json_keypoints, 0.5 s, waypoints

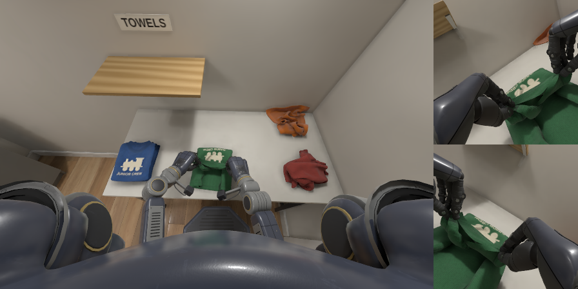R 341 -50 73, 35 24 -91, 92 9 38, 0, tips 15 39 124, 17 53 126, 4 52 125, -12 47 122, -28 49 109. L 359 89 74, 28 -31 -91, -88 30 -38, 0, tips 15 -40 124, 24 -49 125, 4 -52 126, -12 -47 122, -28 -49 109. Base. Head 0 60. Camera 97 0 695, 50 0 -87, 0 -100 0
{"right": {"points": [299.0, -79.1, 182.1, 331.7, -51.1, 69.6, 350.1, -49.4, 77.2], "thumb": [14.8, 39.1, 124.4], "index": [16.6, 52.9, 126.0], "middle": [3.9, 51.6, 125.0], "ring": [-12.3, 47.2, 121.8], "little": [-27.8, 49.4, 109.4]}, "left": {"points": [324.6, 126.7, 182.6, 349.9, 92.0, 70.1, 367.4, 86.0, 77.7], "thumb": [14.6, -40.5, 124.1], "index": [23.8, -49.2, 125.3], "middle": [3.8, -52.3, 125.9], "ring": [-12.4, -47.1, 122.0], "little": [-27.6, -48.9, 109.2]}, "base": [0.0, 0.0, 0.000], "head": [-0.001, 1.046]}

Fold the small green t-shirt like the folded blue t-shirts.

{"right": {"points": [280.1, -76.6, 157.6, 312.6, -48.7, 45.1, 331.0, -47.0, 52.6], "thumb": [18.4, 65.0, 113.2], "index": [19.4, 35.5, 119.6], "middle": [4.7, 45.0, 121.5], "ring": [-12.3, 47.2, 121.7], "little": [-27.7, 50.1, 109.4]}, "left": {"points": [306.2, 129.1, 158.4, 331.3, 94.5, 45.8, 348.8, 88.5, 53.4], "thumb": [18.3, -65.4, 113.1], "index": [19.1, -34.2, 118.8], "middle": [4.6, -44.0, 121.7], "ring": [-12.2, -47.1, 121.4], "little": [-27.8, -49.6, 109.2]}, "head": [-0.003, 1.044]}
